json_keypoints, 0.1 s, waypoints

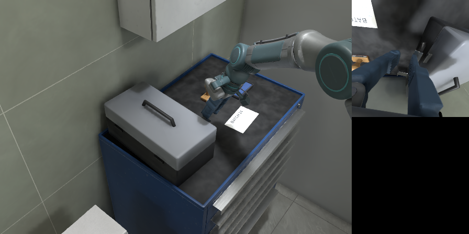R 721 -188 115, 34 21 -92, -3 98 21, 25. Camera 180 500 911, 52 -52 -68, -70 -71 0
{"arm": {"points": [681.1, -213.1, 225.2, 722.1, -210.3, 110.2, 720.8, -166.2, 119.7]}}

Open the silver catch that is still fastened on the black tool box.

{"arm": {"points": [680.5, -209.7, 230.6, 721.9, -207.1, 115.8, 720.7, -163.0, 125.2]}}
